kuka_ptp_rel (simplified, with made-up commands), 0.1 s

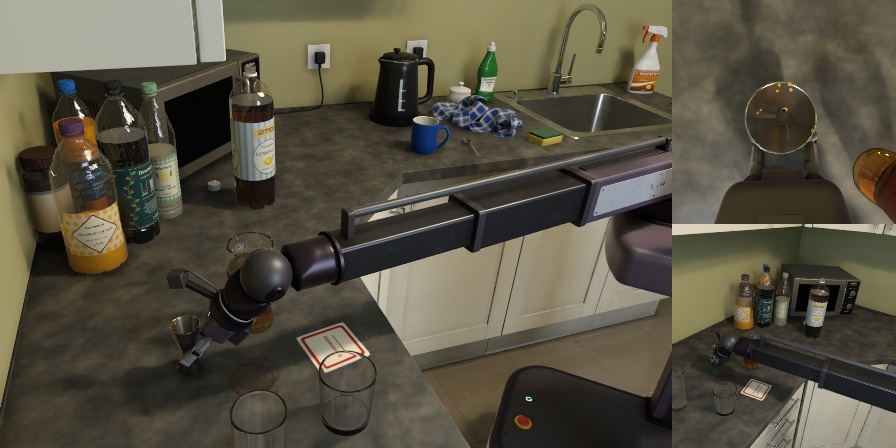R joints -54 230 230 -23 -57 38, 712 812 36, 58 25 -78, 39 -92 0, 23. Torso joints 598. Camera 237 1314 648, 37 -79 -50, -90 -44 3

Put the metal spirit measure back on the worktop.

PTP_REL {A1 -0.01, A2 0.1, A3 0.1, A4 0.01, A5 -0.09, A6 -0.03}
GRIP(0.0)
SET_torso({t1 1.0})
